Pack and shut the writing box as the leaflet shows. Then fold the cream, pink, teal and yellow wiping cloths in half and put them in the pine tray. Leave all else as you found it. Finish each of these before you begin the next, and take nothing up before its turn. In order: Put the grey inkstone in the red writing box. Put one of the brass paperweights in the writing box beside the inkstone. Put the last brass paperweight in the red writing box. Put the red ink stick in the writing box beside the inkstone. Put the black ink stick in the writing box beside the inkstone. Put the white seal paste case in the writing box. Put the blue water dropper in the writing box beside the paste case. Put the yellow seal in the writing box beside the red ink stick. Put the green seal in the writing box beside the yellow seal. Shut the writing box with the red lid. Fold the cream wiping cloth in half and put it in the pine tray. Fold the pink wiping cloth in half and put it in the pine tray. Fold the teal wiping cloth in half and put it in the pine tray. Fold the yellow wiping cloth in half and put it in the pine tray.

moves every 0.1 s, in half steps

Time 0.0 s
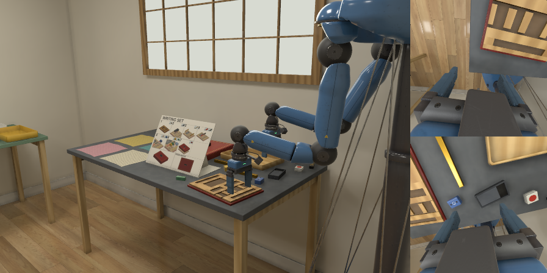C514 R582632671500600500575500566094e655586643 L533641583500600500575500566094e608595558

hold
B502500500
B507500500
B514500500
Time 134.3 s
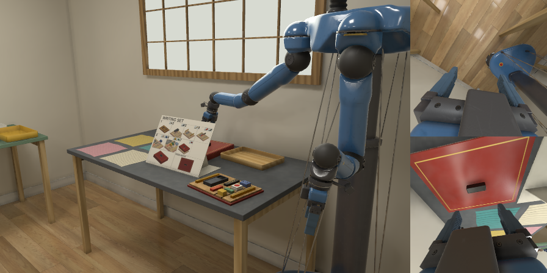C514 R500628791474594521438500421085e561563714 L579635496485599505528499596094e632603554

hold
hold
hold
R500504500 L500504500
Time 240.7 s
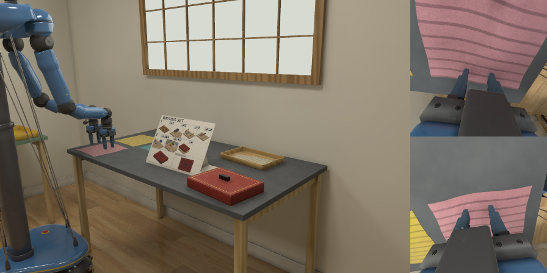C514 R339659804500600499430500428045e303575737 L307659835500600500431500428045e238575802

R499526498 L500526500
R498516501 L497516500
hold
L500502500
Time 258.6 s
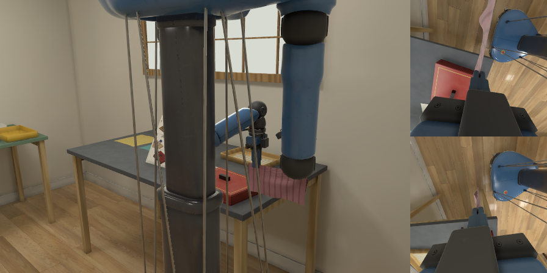C514 R585617556499600500439500421002e564578482 L550617583500600499439499421002e483578544

hold
hold
hold
hold
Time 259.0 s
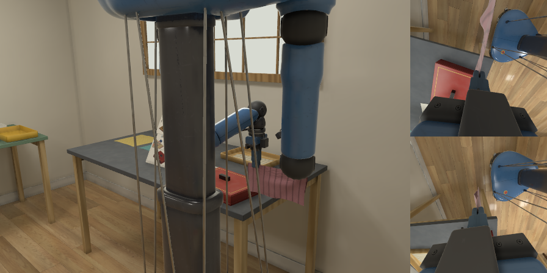C514 R585617556499600500439500421002e564578482 L550617583500600499439500421002e483578544

hold
hold
R500500500 L500500500 B500499501
B502496506
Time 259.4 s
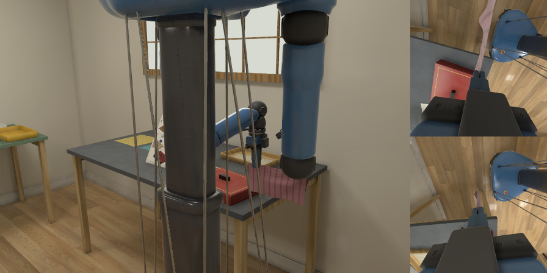C514 R585617556499600500439500421002e564578482 L550617583500600499439499421002e483578544

R500500500 B504491513
B507486520
L504500500 B509481527
B511476533
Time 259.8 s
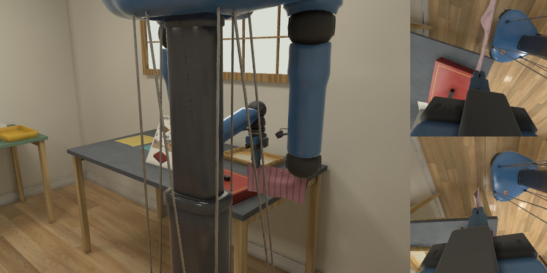C514 R586617560500600500443500418002e570578484 L550617584501600499444500417002e486578541

B513471540
B516468546
B518464552
B520461557
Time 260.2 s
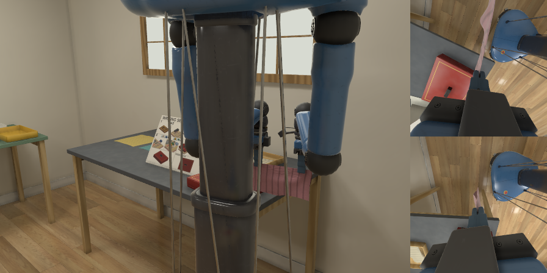C514 R592617567500600500455500410002e586578490 L553617586501600499455500410002e495578535

B521457562
B523454566
B525452570
B527450574
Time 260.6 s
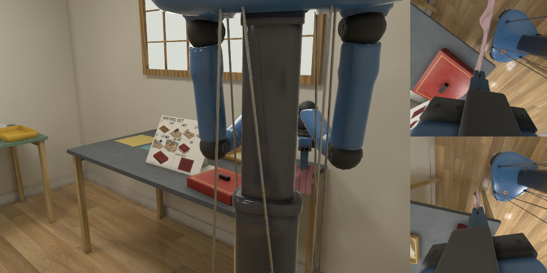C514 R597617579500600500474500403002e607578503 L555617590501600500475500403002e509578529

B528447577
B529445579
B529445581
B530445582
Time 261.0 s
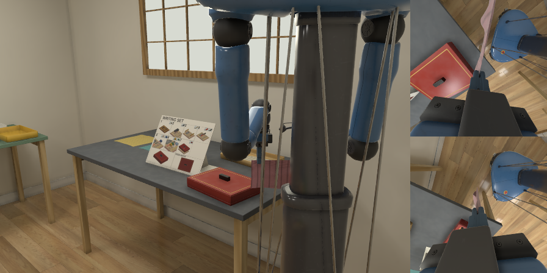C514 R600617595500600500499500400002e628578523 L556617596501600500499500400002e526578525

B530444583
B530443583
B529444582
B529445580
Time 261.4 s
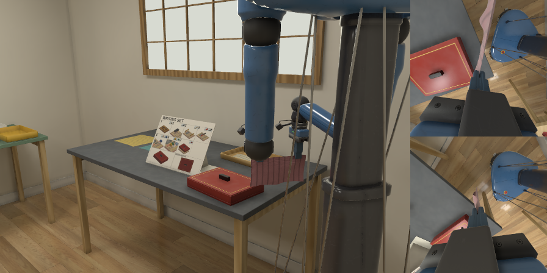C514 R599617612500600500524500403002e644578550 L556617602501600500524500403002e545578525

B528446578
B527448576
B526450573
B525452570
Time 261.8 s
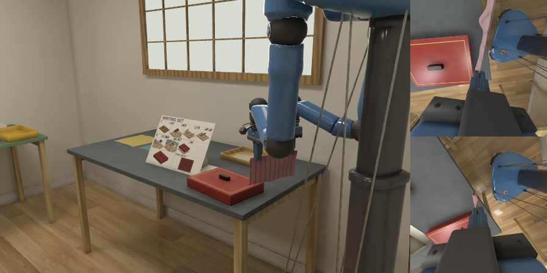C514 R594617627500600500546500411002e652578577 L555617607501600500546500411002e562578530

B523455566
B521459561
B519462556
B517465550
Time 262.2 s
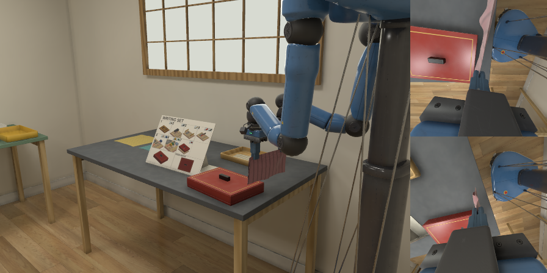C514 R588617637500600499561500420002e654578600 L553617611501600500561500420002e574578537

B515469544
B513473538
B510478532
B508482525
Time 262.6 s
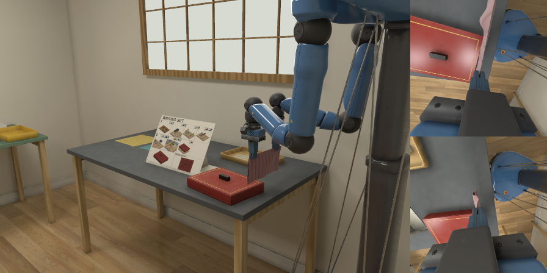C514 R582617645500600499571500430002e653578614 L551617613501600500571500430002e582578542

B506487518
B503492511
B501497505
B504495504
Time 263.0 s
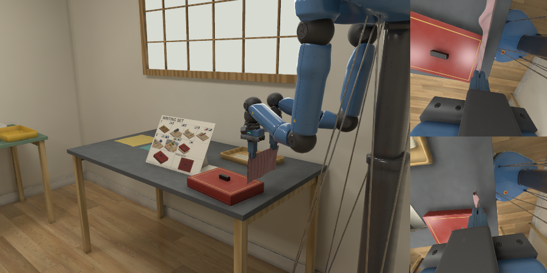C514 R580617646500600499574500433002e652578619 L550617614501600500574499433002e584578544

B511487508
B519477515
B525469520
B530463523
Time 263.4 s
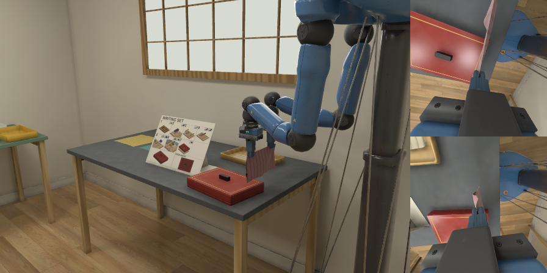C514 R577617653500600500577500436002e650578631 L549617620501600501577500436002e585578553

B533460525
B534460527
B533462526
B530465524
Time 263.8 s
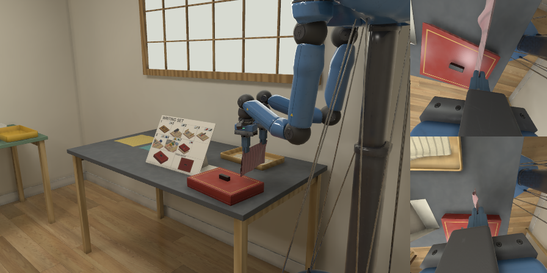C514 R570617674500600499581500442002e645578655 L545617638501600500582499442002e587578572

B525470520
B519477516
B512486510
B504494504
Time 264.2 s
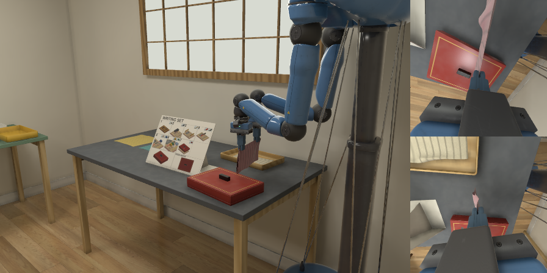C514 R565618684500600499584499446002e641578669 L542617647501600500584499446002e587578583

hold
hold
hold
hold
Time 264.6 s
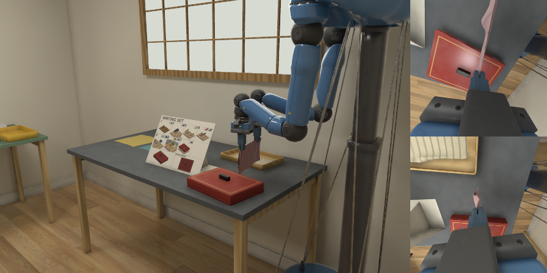C514 R566617682500600500584500446002e641578669 L542617645501600501584500446002e587578583

hold
hold
hold
hold
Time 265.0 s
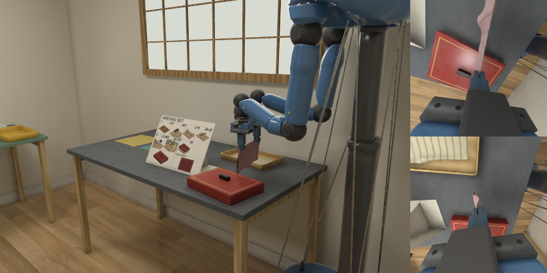C514 R565617684500600499584500446002e641578669 L542617647501600500584499446002e587578583

hold
hold
R500500509500496500500 L505500506499496498500
R500498520502492499500 L509500516497492497500
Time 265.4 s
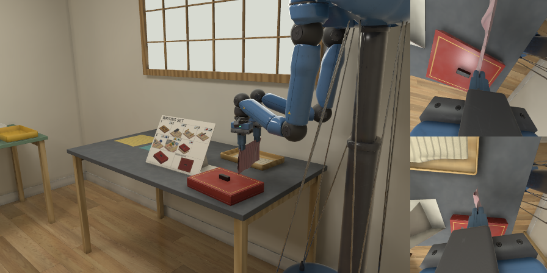C514 R565617684500600500585500447002e641578669 L542617646501600500585499447002e587578584

R502498537502488499500 L517498527496488495500
R501498550500482500500 L524496537495482494500
R500496562500478500500 L533496547496478491500
R501494568502474499500 L538496553497474488500
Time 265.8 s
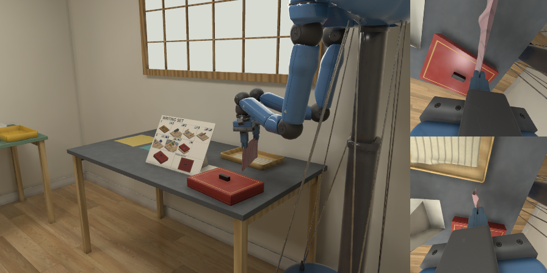C514 R566617694500600500591500458002e639578671 L547617654506600497591493459002e584578590

R500496571502472499500 L539496555497472488500
R500496571500472500500 L538496558497472488500
R500496571500474500500 L538496559497474488500
R501496568500474500500 L539494561499474487500
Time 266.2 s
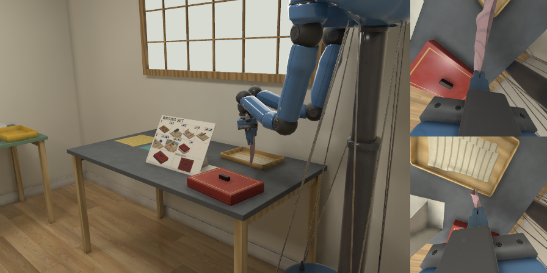C514 R565616710501600500598499478002e634577675 L556616667515599496596484479002e581575599

R498494567503472501500 L539494561499472487500
R498494567503472501500 L541496560499472487500
R499496564500472500500 L541496560500472487500
R498496563500474500500 L540496563502474486500
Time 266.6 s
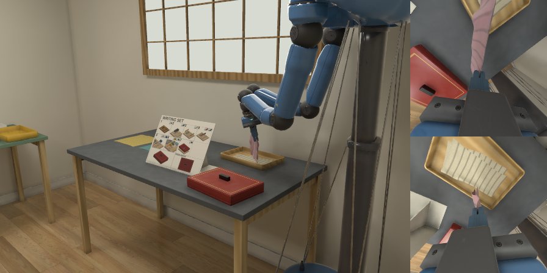C514 R565615725500600500600500499002e629575681 L565615681525597500597475500002e579572608

R500496562502474499500 L539494566502474486500
R500496562502472499500 L539494566501472488500
R499494560500472500500 L539496566503472488500
R499494560500474500500 L537496566503474488500
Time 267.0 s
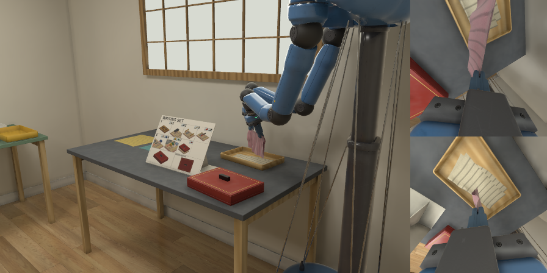C514 R565614738500600500598500520002e625573688 L574614695534594507592465519002e579569616

R500496557503474501500 L538496568503474488500
R501496555503474501500 L538496568506472489500
R500494553500474500500 L535496567506472489500
R500494553500474500500 L535494567507474490500
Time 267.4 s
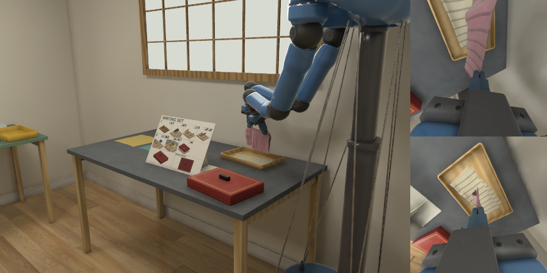C514 R565613751500600500592500539002e621569696 L582614711540590517583457536002e579565624

R502496552500474500500 L535494570507474490500
R501496550500474500500 L535496570507474490500
R501494550502476499500 L535496570508476490500
R502496547502476499500 L532496569509476491500
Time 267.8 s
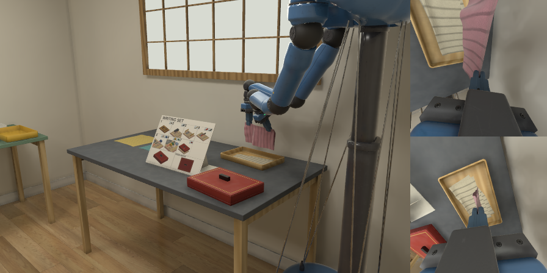C514 R565613762500600500582500557002e618565703 L590613726542586529571449549002e581560631

R501496541501478502500 L527496563507478492500
R503496534501480502500 L524496553506480493500
R502496523500486500500 L517498536505486496500
R502498514500492500500 L510498522504492498500
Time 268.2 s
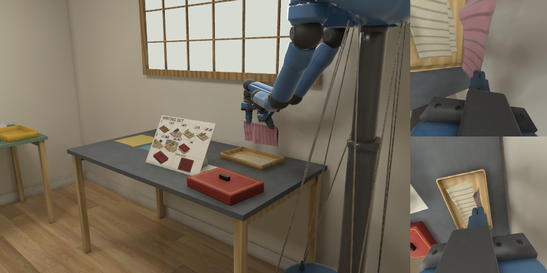C514 R566612770500600500573500568002e616562708 L595612738542582538560443556002e583555637

hold
hold
R499498498 L499500498
L500500500
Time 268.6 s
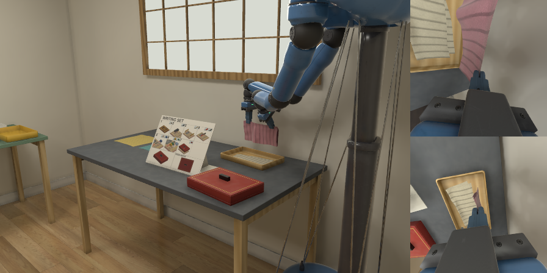C514 R566612771500600500572500569002e616561709 L596612739541582539559443557002e583555637

hold
R500500500
R500506500e498506501 L500506500e499510498
R500522500e498522501 L500520500e499524498
